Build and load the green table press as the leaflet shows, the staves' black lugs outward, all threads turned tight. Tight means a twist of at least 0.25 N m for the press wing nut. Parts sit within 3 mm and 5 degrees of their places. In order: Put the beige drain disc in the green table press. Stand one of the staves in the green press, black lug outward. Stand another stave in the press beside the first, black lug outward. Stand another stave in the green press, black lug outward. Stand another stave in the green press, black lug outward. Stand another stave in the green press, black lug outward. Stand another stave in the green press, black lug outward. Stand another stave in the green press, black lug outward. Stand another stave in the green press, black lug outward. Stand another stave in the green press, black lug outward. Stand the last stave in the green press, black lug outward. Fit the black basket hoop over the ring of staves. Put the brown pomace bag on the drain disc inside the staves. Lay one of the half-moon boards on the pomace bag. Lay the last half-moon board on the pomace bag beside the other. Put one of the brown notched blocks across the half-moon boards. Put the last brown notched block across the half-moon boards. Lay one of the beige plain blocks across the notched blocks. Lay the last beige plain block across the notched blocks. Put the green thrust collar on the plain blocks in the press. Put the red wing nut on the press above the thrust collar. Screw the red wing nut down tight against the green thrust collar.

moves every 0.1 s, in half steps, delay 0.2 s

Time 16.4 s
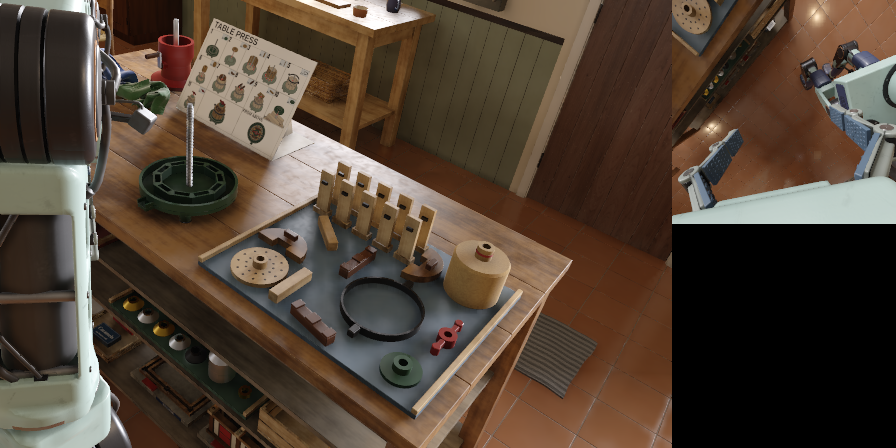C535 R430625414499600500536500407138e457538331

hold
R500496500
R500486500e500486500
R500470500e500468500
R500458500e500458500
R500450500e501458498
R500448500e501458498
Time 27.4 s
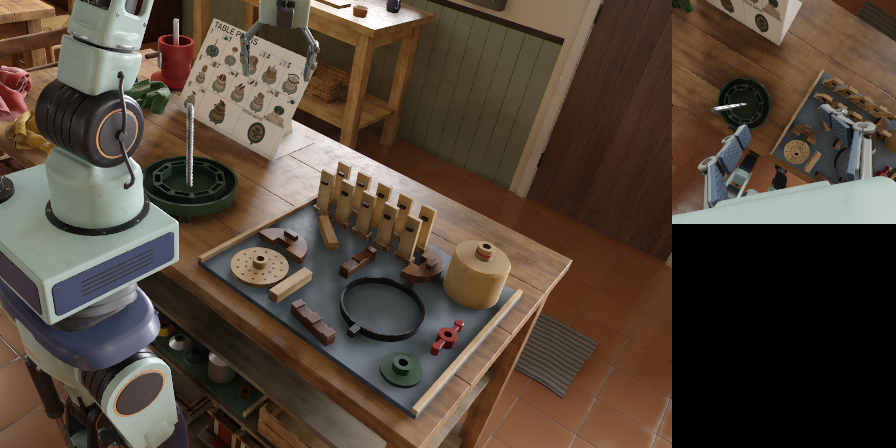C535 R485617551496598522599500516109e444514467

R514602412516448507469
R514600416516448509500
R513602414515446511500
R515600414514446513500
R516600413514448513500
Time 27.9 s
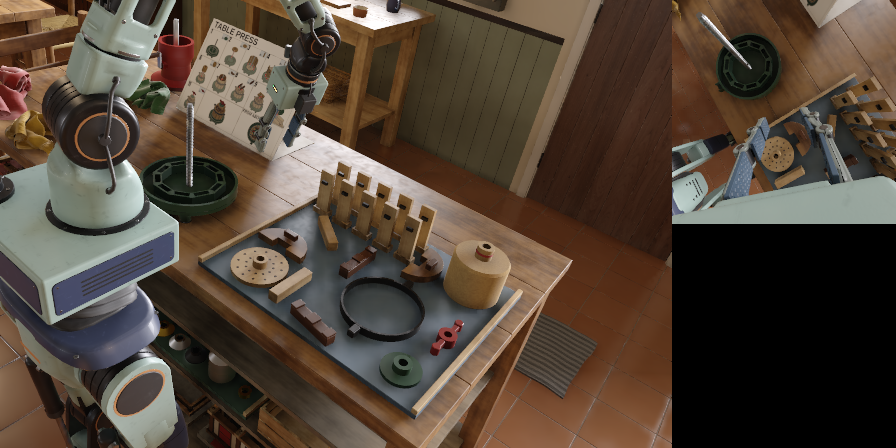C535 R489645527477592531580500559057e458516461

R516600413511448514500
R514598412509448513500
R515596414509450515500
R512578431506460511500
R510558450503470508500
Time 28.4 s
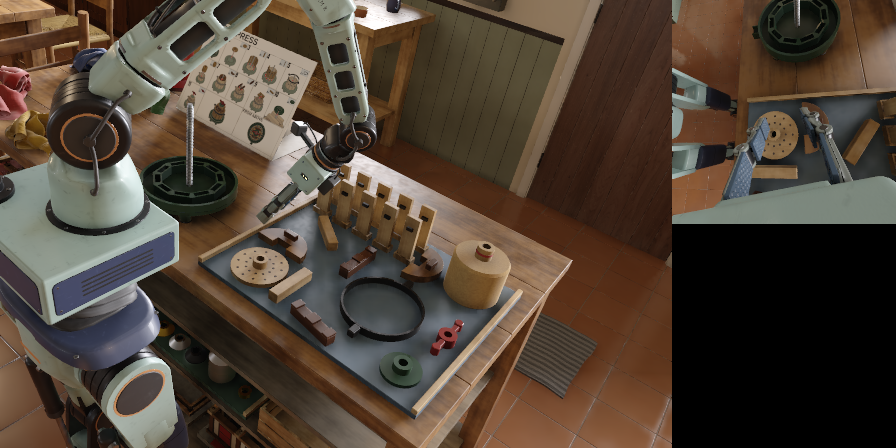C535 R493672503451584524543499590057e489535458

R504530471501484503500
R502510490
hold
R499498502498500499500
hold
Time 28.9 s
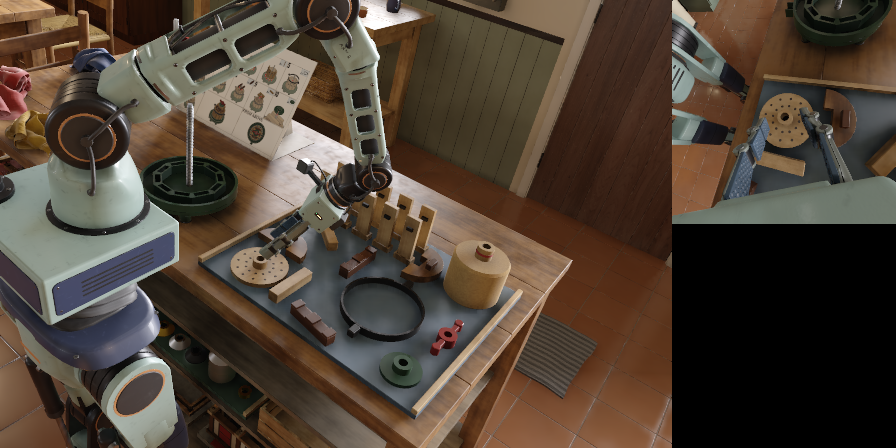C535 R495682494443580517526499597056e500549457

hold
R493518501
R485536504498500499500
R480544504
R480540504
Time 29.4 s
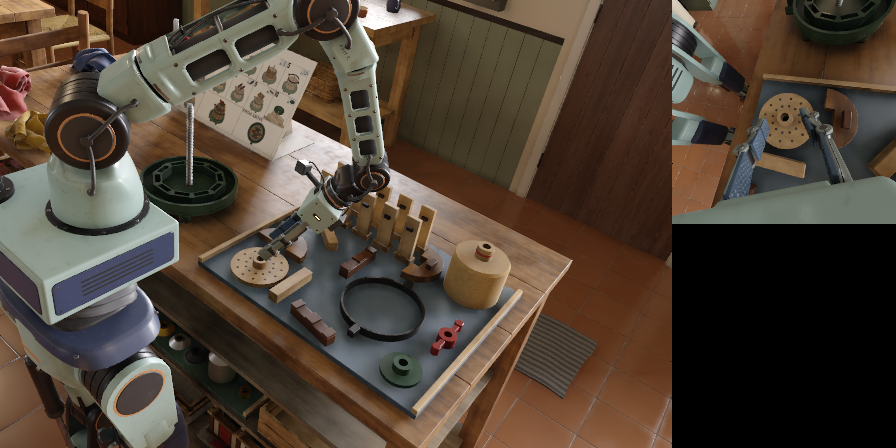C535 R493685494443580516526500597056e501549458

R483532503501502498500e508518512
R487524505e503512512
R492514503e502506505
Re500502500
hold
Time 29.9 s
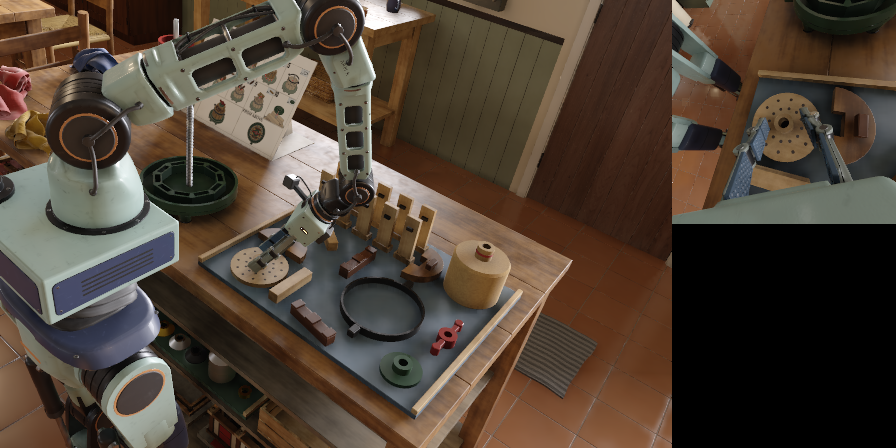C535 R489694495443581516527500596056e503555461

R500500500500500500460
R500500500500500500460
R500500500500500500460
R500500500500500500460
R500500500500500500464
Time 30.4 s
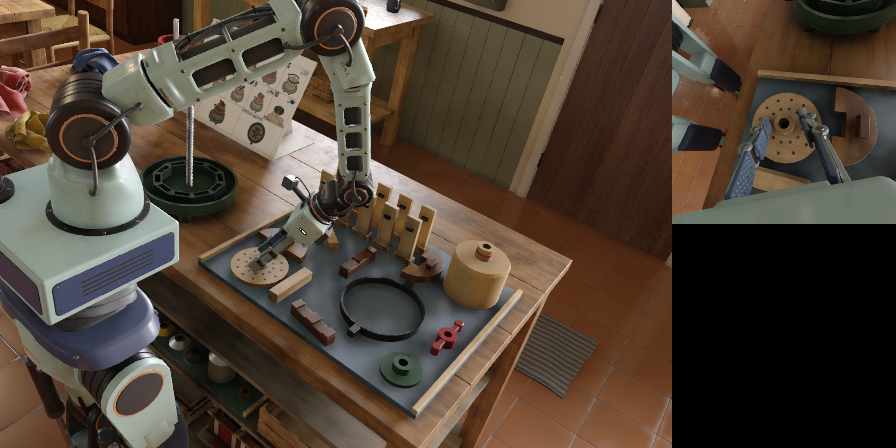C535 R489694495444581516527500596043e503556461

hold
hold
hold
hold
hold
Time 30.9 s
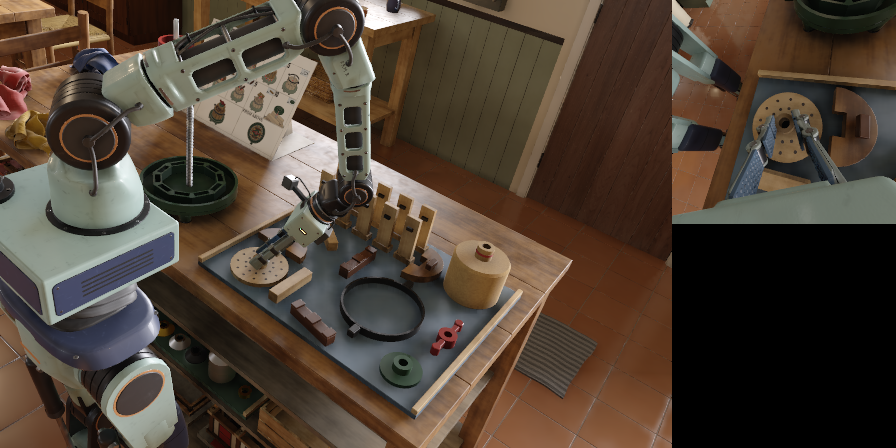C535 R489694495443581516527500596029e503555461

R500470500
R496436505500498500500
R480408524500494500500
R464396545499490502500
R456390557497488501500
R452388562499488502500
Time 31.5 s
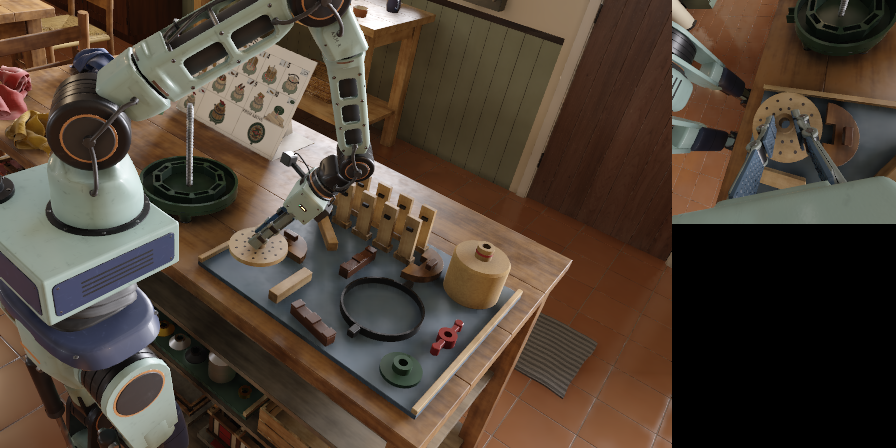C535 R486679499444581515524499597029e497546460

R450388561501488503500
R449388563501486503500
R447394568499486502500e435458517
R443400577499486502500e442468522
R437414585501484503500
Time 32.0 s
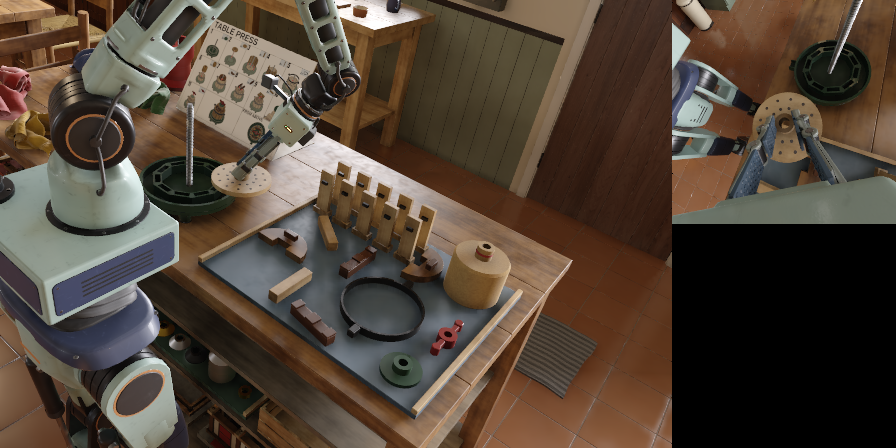C535 R472646518443582506511500599029e474525464

R431428594501482503500
R425446602502480501500
R420464607500478500500
R417482609502480501500
R420498607502482501500
